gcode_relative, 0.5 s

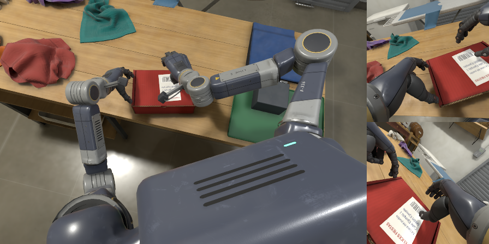R 522 -48 905, 35 5 -93, 92 16 36, 52, tips 15 13 124, 21 80 125, 4 80 125, -13 80 122, -27 82 110. L 515 109 870, -10 -37 -93, -98 20 2, 89, tips 14 5 124, 24 -100 125, 6 -98 125, -10 -40 66, -21 -39 60. Base. Camera 99 61 1610, 30 -13 -95, -29 -96 5

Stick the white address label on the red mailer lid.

T1 G91 G1 X-33.1 Y16.1 Z-4.3 A-0.1 B10.0 C3.2 S38.2
T1 M100 (thumb) 0.1 8.3 0.1
T1 M100 (index) -0.5 -7.3 0.0
T1 M100 (middle) 0.0 -6.7 0.1
T1 M100 (ring) 0.0 -9.7 0.1
T1 M100 (little) -0.1 -7.7 -0.9
T2 G91 G1 X0.9 Y1.6 Z-1.4 A0.0 B0.0 C0.0 S73.7
T2 M100 (thumb) 1.1 -0.4 -0.3
T2 M100 (index) 0.4 2.1 0.3
